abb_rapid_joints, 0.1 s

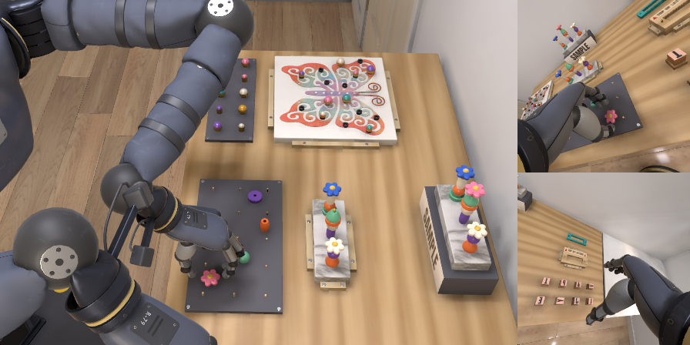R joints 96 45 -76 102 -112 87 -125, 587 -186 243, 0 0 -100, 100 0 0, 96, tips 15 -12 123, 21 106 124, 4 106 125, -13 107 122, -28 104 102. L joints 95 20 -110 117 57 -95 131, 471 68 37, 0 0 -100, -86 -52 0, 41, tips 16 -19 124, 24 -74 126, 6 -75 125, -10 -40 66, -21 -40 59. Torso joints 620. Camera 782 -426 890, -28 62 -73, 91 41 0
T_ROB_R: MoveAbsJ [96.4,45.0,-76.1,102.4,-112.5,86.5,-124.5], vmax, fine, tool0;
T_ROB_R: g_MoveTo 96.0;
T_ROB_R: Set_thumb [15.0,-12.0,123.1];
T_ROB_R: Set_index [21.1,105.6,124.2];
T_ROB_R: Set_middle [4.0,106.3,125.3];
T_ROB_R: Set_ring [-12.5,106.7,121.6];
T_ROB_R: Set_little [-28.2,104.4,102.2];
T_ROB_L: MoveAbsJ [94.7,20.2,-110.2,116.5,56.7,-95.2,130.9], vmax, fine, tool0;
T_ROB_L: g_MoveTo 40.8;
T_ROB_L: Set_thumb [15.5,-19.0,124.2];
T_ROB_L: Set_index [23.9,-74.5,125.6];
T_ROB_L: Set_middle [6.3,-75.1,125.3];
T_ROB_L: Set_ring [-9.6,-39.9,65.6];
T_ROB_L: Set_little [-21.0,-39.6,59.4];
Set_torso [620.3];

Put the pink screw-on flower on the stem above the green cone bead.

T_ROB_L: MoveAbsJ [93.4,19.9,-111.1,116.0,55.0,-94.7,131.5], vmax, fine, tool0;
T_ROB_L: Set_thumb [15.4,-18.8,124.2];
T_ROB_L: Set_index [23.9,-74.5,124.8];
T_ROB_L: Set_middle [5.8,-74.5,125.3];
T_ROB_L: Set_ring [-9.6,-40.0,65.0];
T_ROB_L: Set_little [-20.7,-39.6,59.4];
